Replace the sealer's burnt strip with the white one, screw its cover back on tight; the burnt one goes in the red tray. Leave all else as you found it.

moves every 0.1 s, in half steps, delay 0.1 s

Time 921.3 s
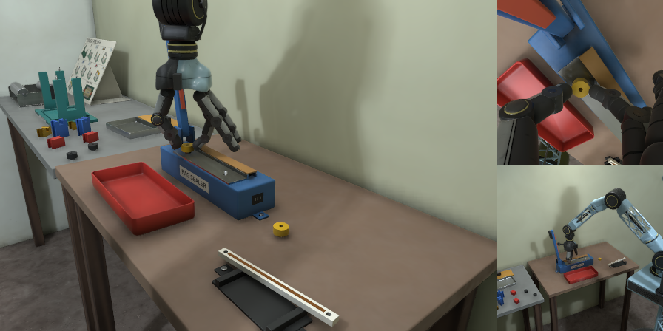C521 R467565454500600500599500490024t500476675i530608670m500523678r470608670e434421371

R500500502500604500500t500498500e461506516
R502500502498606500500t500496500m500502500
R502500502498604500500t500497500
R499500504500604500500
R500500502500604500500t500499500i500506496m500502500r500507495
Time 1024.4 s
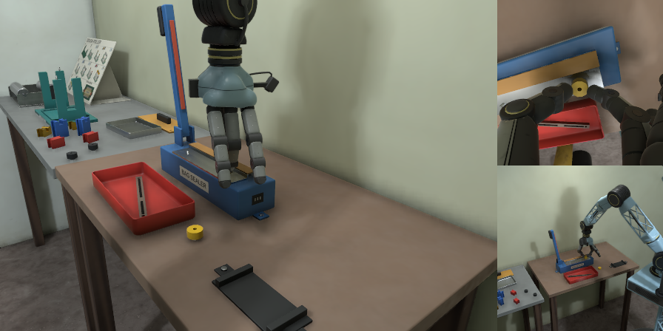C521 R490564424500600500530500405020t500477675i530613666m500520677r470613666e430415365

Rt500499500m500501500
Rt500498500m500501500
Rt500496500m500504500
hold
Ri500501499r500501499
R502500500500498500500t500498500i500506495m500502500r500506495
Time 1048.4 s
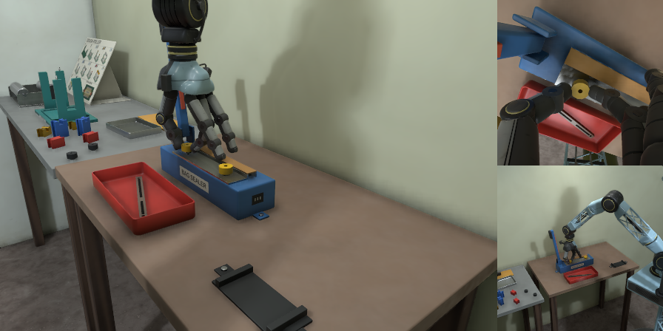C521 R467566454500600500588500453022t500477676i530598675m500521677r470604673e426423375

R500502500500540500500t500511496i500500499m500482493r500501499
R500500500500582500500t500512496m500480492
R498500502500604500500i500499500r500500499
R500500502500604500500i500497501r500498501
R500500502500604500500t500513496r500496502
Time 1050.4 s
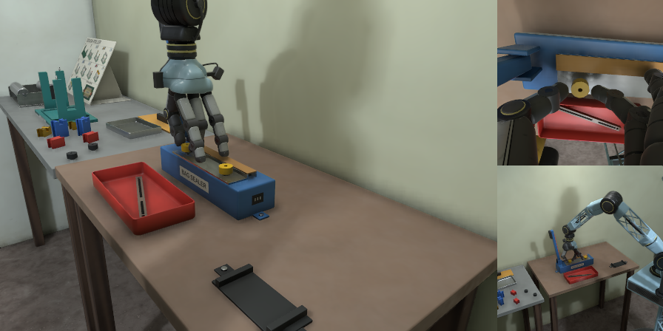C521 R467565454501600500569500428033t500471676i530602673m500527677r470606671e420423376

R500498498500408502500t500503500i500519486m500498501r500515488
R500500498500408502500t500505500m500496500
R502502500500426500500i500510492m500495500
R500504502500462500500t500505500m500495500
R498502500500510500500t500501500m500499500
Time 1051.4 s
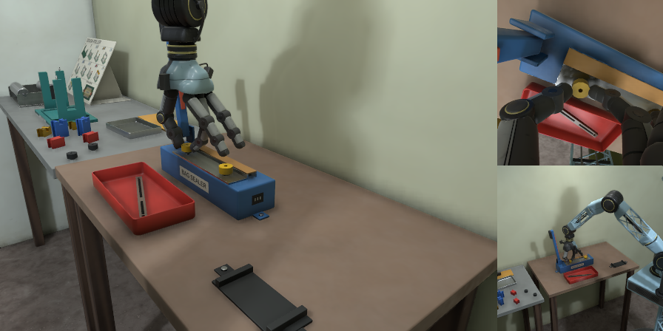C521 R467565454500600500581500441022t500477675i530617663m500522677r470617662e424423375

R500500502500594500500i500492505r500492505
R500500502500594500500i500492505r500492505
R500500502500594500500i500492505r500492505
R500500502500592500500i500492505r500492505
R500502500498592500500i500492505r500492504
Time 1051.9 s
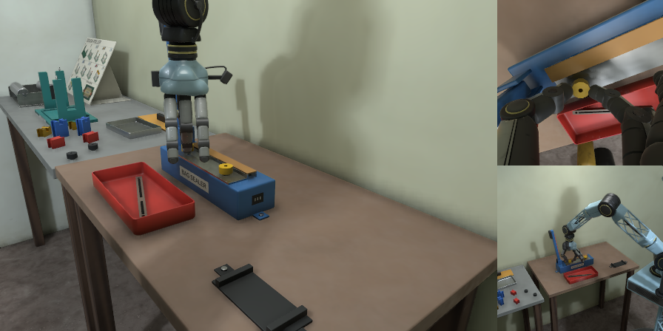C521 R467565454500600500511500401021t500477675i530606670m500522678r470606670e414425379

R500502500498592500500i500491504r500492504
R500500500498572500500t500506498i500498501m500490497r500498501
R502498500500538498500t500499500i500505497m500500501r500505498
R500498498500492500500m500501500
R500498498500446500500t500499500
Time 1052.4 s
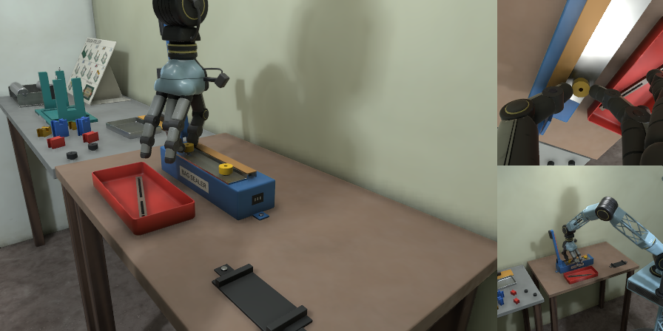C521 R467565455501600500456501410023t500477675i530601673m500523679r470602673e406429382

R500498498500418500500t500499500m500500499e541482484
R500498498500408500500t500499500m500501499
R500498498500406500500t500497500m500503499
R500500498500406500500
R500500498500408500500i500501499m500502500r500501499
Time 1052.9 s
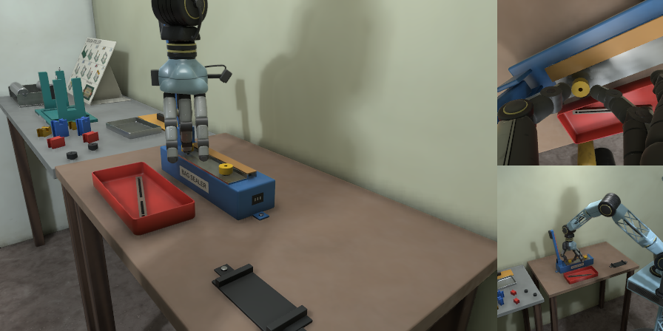C521 R467565454500600500518500402027t500475675i530604671m500525678r470604671e414425379

R500498498500408500500t500498500i500511494r500510493
R500498498500408500500t500498500i500513492r500515490
R500498498502408502500i500514490
R500500498502408502500t500503501i500511491m500498501r500512491
R500500498500406500500m500496501
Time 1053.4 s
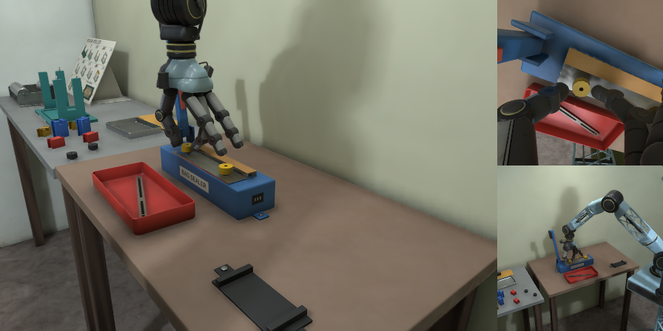C521 R467564454500600500589500454032t500471675i530618663m500527678r470618662e424422375

R500502500500426500500t500504500i500505496
R498502500500462500500t500505500m500494500r500502498
R500504500500510500500t500502499m500495498r500500499
R498502502500554500500t500505498i500497503m500490496r500496503
R498502502500584500500t500510496i500493506m500483493r500493506
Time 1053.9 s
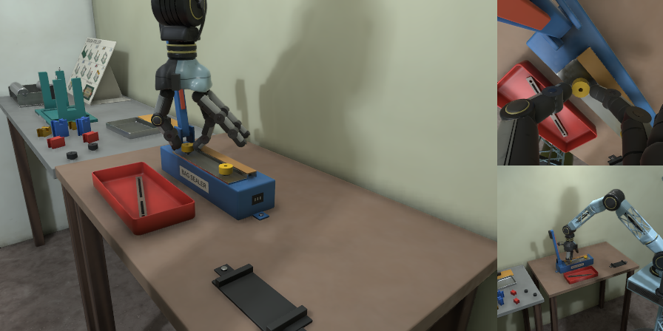C521 R467565454501600500599499485024t500476676i530625657m500523678r470623658e430421373

R500502502500594500500t500512496i500491508m500479492r500492506
R500500502500596500500i500492506r500492506
R500500502500594500500i500492506r500492506
R500500502500594500500i500492506r500492505
R500500502500594500500i500492505r500492505
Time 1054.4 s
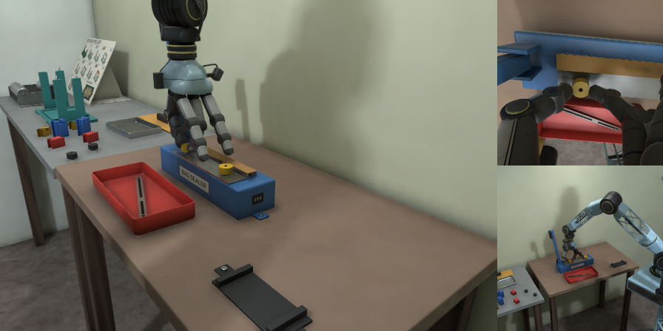C521 R467565454500600500557500418021t500477675i530613666m500522677r470612666e420423376

R502502502500592500500i500493505r500492505
R502502502498592500500i500496502r500492505
R502500502498592500500i500496502r500492504
R500502502498592498500i500499501r500491504
R500500500500574498500t500506498m500490497r500498501
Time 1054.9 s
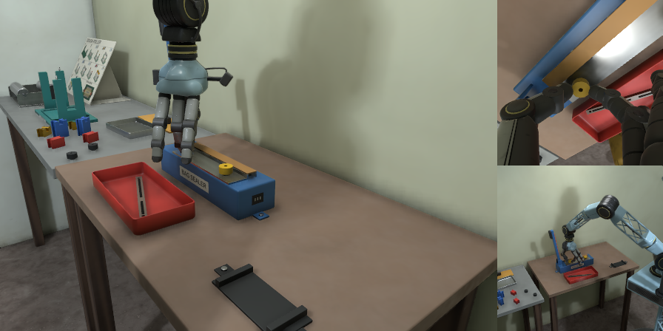C521 R467565455500600500487500401021t500478675i530605672m500522677r470601673e410427381

R502498500500538500500t500499500i500502499m500499500r500505498
R502498498500492500500m500501500
R503498496500446500500t500499500m500501500e528486488
R501498496500418500500t500499500i500503498m500501499
R503498496500406500500t500498500
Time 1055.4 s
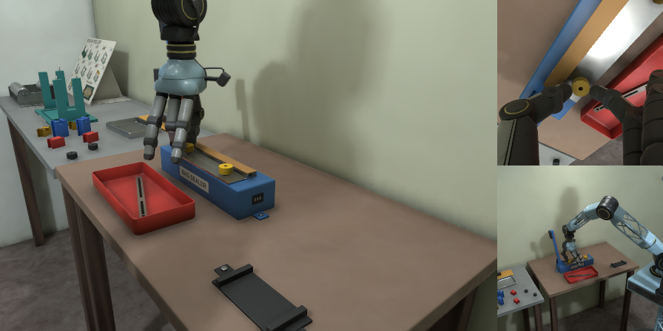C521 R467565455500600500477500403025t500476675i530604673m500524678r470603672e408428381

R498500500500406500500t500497500m500503500
R496500499500406500500t500497500i500503498m500502500
R500498498500408500500t500497500i500505497r500503498
R502498498500408500500i500510493r500512492
R500498498500408500500i500515489m500501500r500516489
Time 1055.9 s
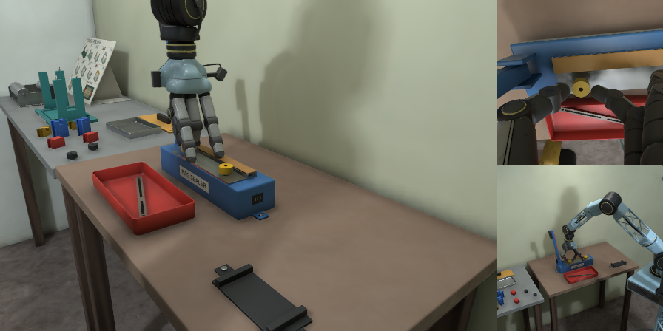C521 R467565454501600500549500413030t500473675i530605672m500526677r470604672e418424377

R500498498500408502500m500501501r500514490
R500498498500408502500t500503501i500512490m500498501r500512491
R500500500502408500500t500504501m500496501
R500502500502426500500m500495500
R500504500500462500500t500502500m500499500
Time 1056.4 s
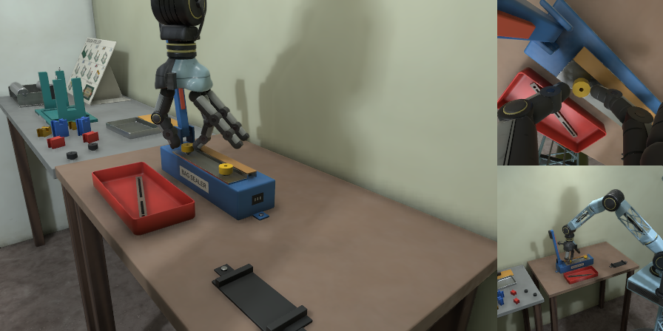C521 R467565454501600500599499484028t500474676i530624658m500525679r470625657e428422373

Rt500503499i500499500m500494498r500499501
R498502500500500500500t500507497i500496503m500487495r500496504
Rt500512495i500493506m500480492r500492507
Ri500492506m500480492r500491507
Rt500512496i500492506m500480493r500492507
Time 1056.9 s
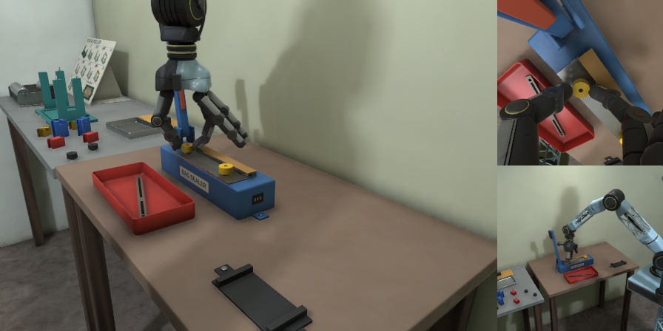C521 R467565454501600500600499494022t500477675i530621660m500523678r470621660e430422373

R498498500500506500500i500492506r500492506
R498498500500536502500i500492505r500492505
R498500502500570502500i500492505m500479492r500492505
R498500502500590500500i500492505r500493504
R498500502500594498500i500492505r500493504
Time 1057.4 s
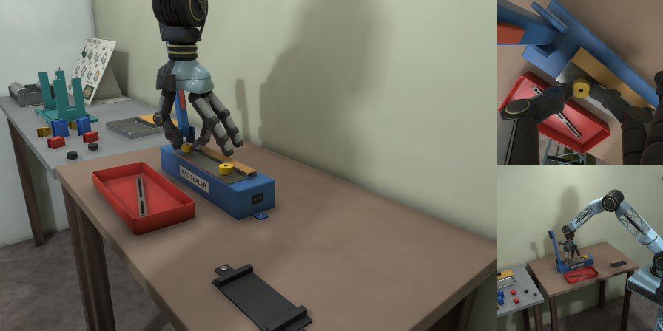C521 R467565454500600500593500463021t500478675i530607670m500523678r470607670e427422374

R500500502500594500500i500492505r500493504
R500500500500594500500i500493504r500494503
R500500500500594500500e465510515
R498500502498594500500t500511496r500497501
R500500502498592500500r500497501
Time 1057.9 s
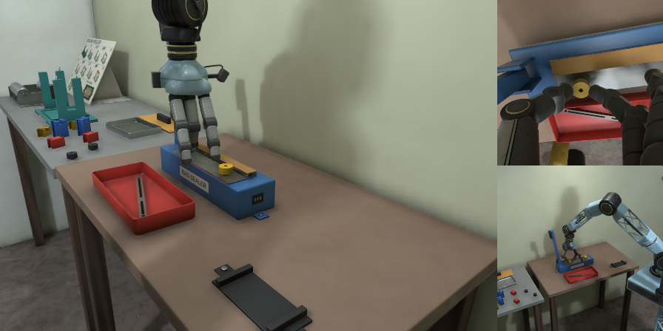C521 R467565454500600500535500406021t500478675i530598675m500522678r470599675e417424378

R500500502500592500500i500499500r500496501
R498500500500592500500
R498500500500588500500t500508497m500484495r500499500
R500500500498556500500t500503499i500501500m500495498r500501500
R500498500498518500500t500499500m500501500r500502500
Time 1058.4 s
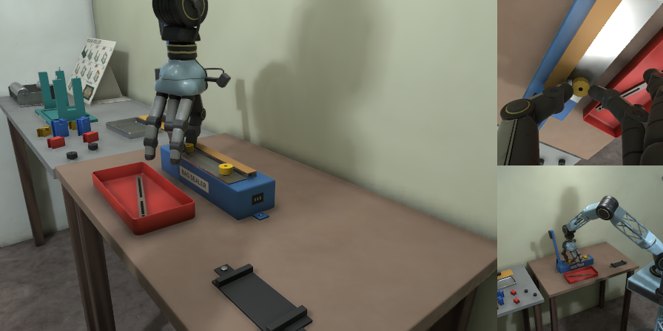C521 R467565455500600501459501409021t500478675i530596676m500522678r470594676e408428381

R500498500500468500500m500501500
R500498498500430500500t500499500m500501500
R503498496500410500500t500499500m500501500
R502500498500406500500t500497500m500503500
R500500498500406500500t500497500m500503500
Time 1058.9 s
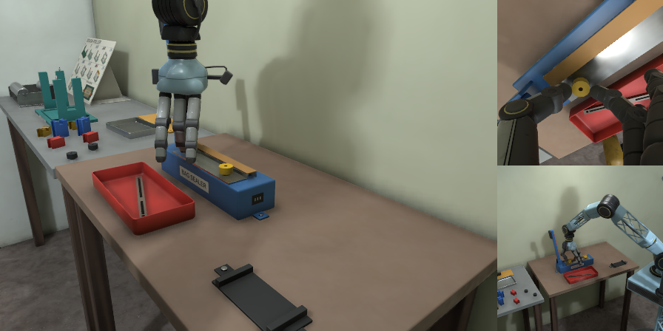C521 R467564455500600500502500400026t500476675i530598676m500525678r470596676e411426380

R500498498500406500500t500497500i500502499r500502499
R500498498502406500500t500497500i500514492m500501500r500515492
R500498498502408500500i500516491r500517490
R500500498500408500500i500515490r500516490
R500498498500408500500t500501501i500516487m500498500r500517487
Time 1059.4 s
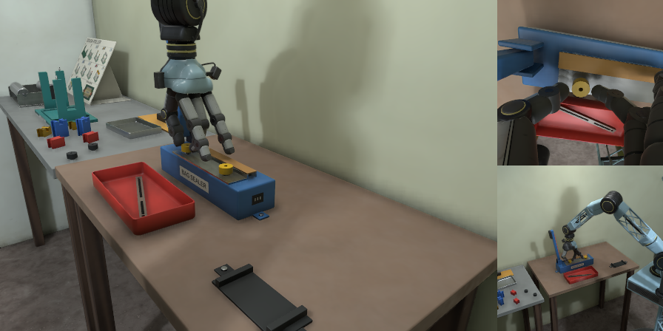C521 R467565454501600500575500433032t500472675i530611668m500527678r470610669e421423376

R502500498500408500500t500504501m500495500
R502500498500414502500
R500502500500444502500t500505500m500495500
R500502502500484500500t500502499m500498499
R498502502500534500500t500505498i500503497m500491497r500498501
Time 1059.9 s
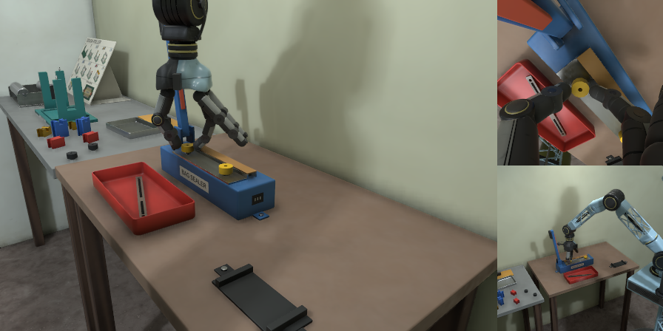C521 R467565454500600500600500492025t500475676i530620661m500524678r470624657e430422373

R498502502500570500500t500509496i500499501m500484494r500495505
R498502500500590500500t500512495i500495504m500479492r500493506
R498502502500594500500t500511496i500493505r500492506
R500502502500596500500t500511496i500493505r500492506
R500500502500594500500i500493505r500492506
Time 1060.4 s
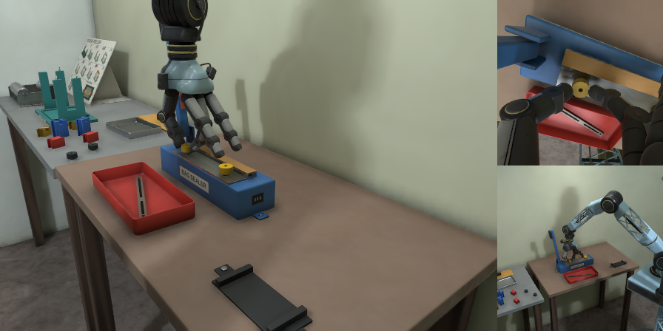C521 R467565454500600500576500435022t500477675i530613666m500522677r470616664e423423376

R500500502500594500500i500492505r500492505
R500502502500594500500r500492505
R500502502500594500500r500492505e463514514
R500502502498592500500i500496502r500492505
R500502502498592500500i500495502r500493504
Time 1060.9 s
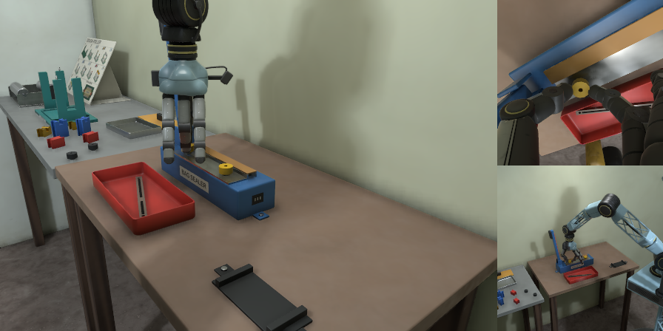C521 R467565454500600500503500400022t500477675i530604672m500522677r470604672e413426379

R500502502498586500500t500508498i500497502m500485495r500497501
R500500500500556498500t500503499i500501499m500495498r500502499
R500498500500518498500t500499500i500504498m500501500r500505497
R500498498500468500500t500499500
R500498498500430500500t500499500i500502499m500501500
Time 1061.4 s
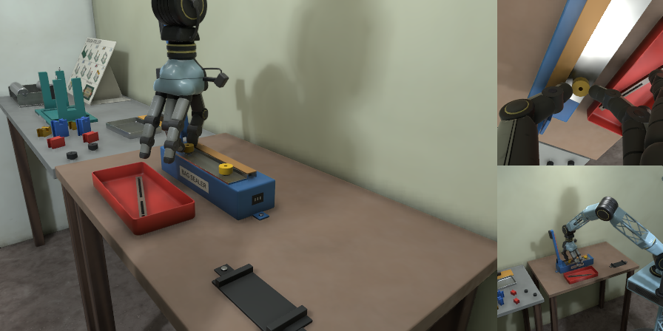C521 R467565455501600500456501410023t500477675i530602673m500523678r470602673e406429382

R503498496500410500500t500498500m500501500
R500498498500406500500t500497500m500502500
R500500498500406500500t500497500
R500500498500406500500
R500498498500408500500i500505497r500505497
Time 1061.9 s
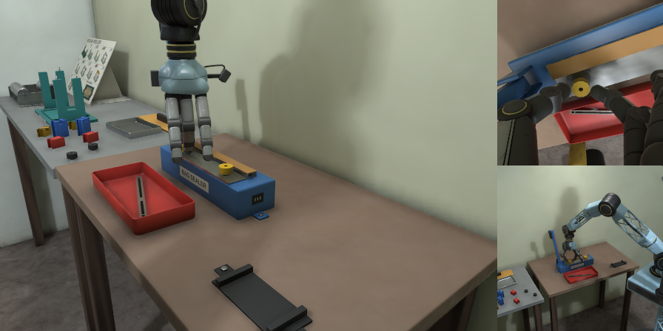C521 R467565454501600500534500406029t500474675i530604672m500526678r470604672e414425379

R500498498500408500500t500498500i500512492m500501500r500512492
R500500498500408502500i500515490r500515489
R502498498500408502500t500500501i500516488m500499500r500516488
R502498498500408500500t500503501m500496500
R500500500502412500500
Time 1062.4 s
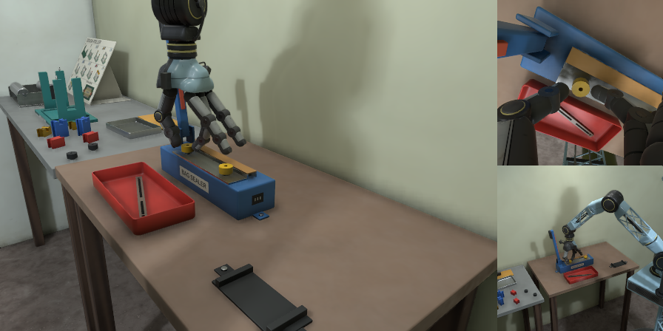C521 R467565454500600500589499454031t500472675i530619662m500526678r470619662e425422375

R498504500502444500500t500505500m500496500
R500504500500484502500t500501500m500499500
R498502500500534502500t500503499i500499501m500494498r500499501
R498502500500570500500t500507497i500496504m500487495r500495504
R498502500500590500500t500512495i500492507m500480492r500491507
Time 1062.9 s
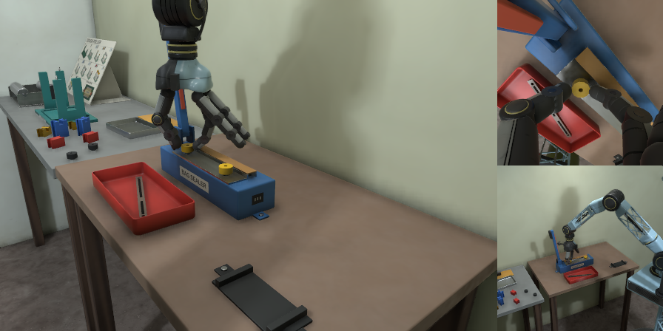C521 R467565454500600500599500485025t500476676i530624657m500523678r470625657e429422373

R498502502500594500500i500491507m500481493r500492507
R500500502500596500500t500511496i500492506m500481493r500492506
R500500502500596500500i500492506r500492506e463510514
R498500502498594500500i500492505r500492506
R498500502498592500500i500492505r500492505
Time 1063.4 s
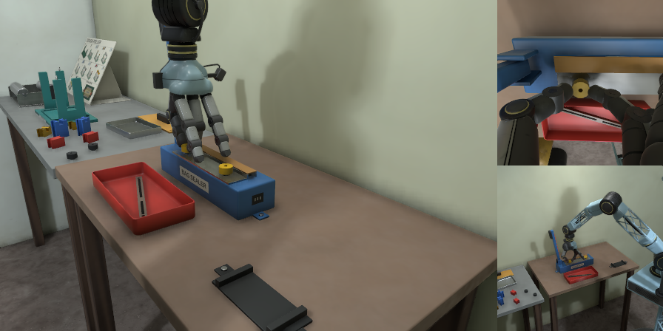C521 R467565454500600500550500413021t500478675i530612667m500522677r470612667e419424377

R498502502500592500500
R500502502500594500500i500493504r500497501
R500502502500594500500i500493504r500496502
R498502502498586500500t500508497i500496502m500486495
R498498500498556500500t500502500i500502499m500495499r500499501
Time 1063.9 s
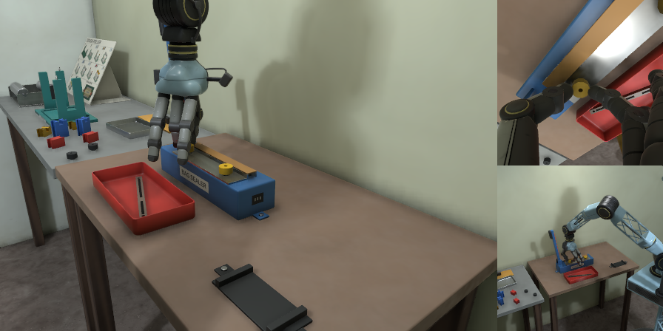C521 R467565455500600500471500404021t500478674i530601674m500522677r470604672e409428381

R500498500t500499500i500505497m500501500r500502499
R500498500500504500500
Rt500499500m500501500
Rt500499500
Rt500498500m500502500
Rt500497500
R500500500500480500500t500498500
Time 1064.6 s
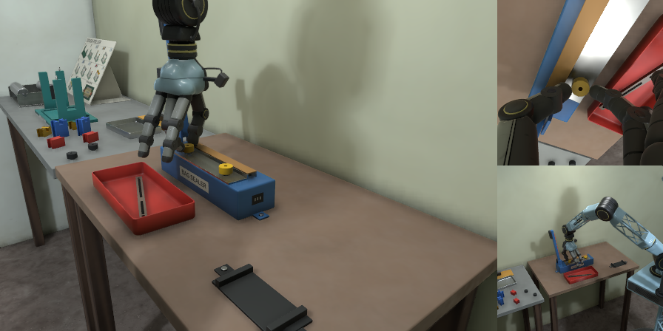C521 R467564455500600500455500411025t500475675i530605671m500524678r470605672e406429382

R500500498500444500500t500498500i500509494m500501500r500509494
R500498498500418500500t500498500i500514491m500501500r500514490
R501498496500408500500t500497501i500514490r500514490
R500498498502406500500i500510492r500511492
R500500498502406500500i500506495m500501501r500507494
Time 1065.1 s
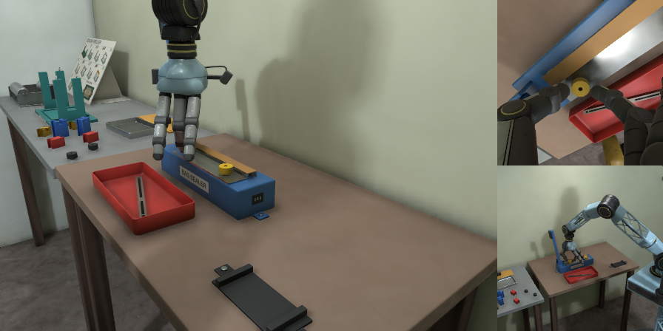C521 R467564454501600500502500400030t500472675i530617663m500526678r470616664e411426380

R502498498500408500500i500504496r500504496
R500498498500408500500i500503498r500503497
R500500498500408500500
R500500498500408502500
R500498500500408502500t500504500m500496500
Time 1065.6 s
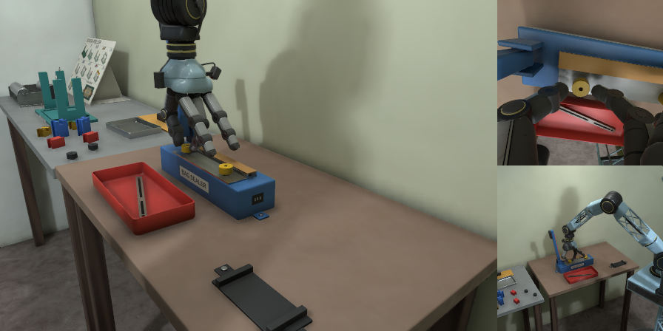C521 R467565454501600500569499428033t500471676i530624657m500527678r470624658e421423376

R500500500500408500500t500505500m500494500
R500502498502426500500t500505500m500494500
R500502498502462500500t500505500m500499500
R500502502500510500500t500502499i500499501m500494498r500499501
R498502502500554500500t500506497i500495504m500488495r500495505
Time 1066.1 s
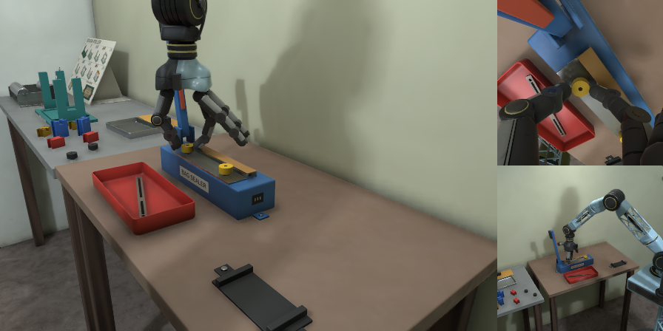C521 R467565454500600500600500494025t500476676i530624657m500523679r470624657e430421372

R498502502500582500500t500509496i500493506m500481493r500493506
R500502500500594500500t500511496i500493506m500478492r500493506
R500502502500596500500i500492506r500492506
R500502502500594500500t500511496i500492506r500492506
R500500502500594500500i500492506r500492506
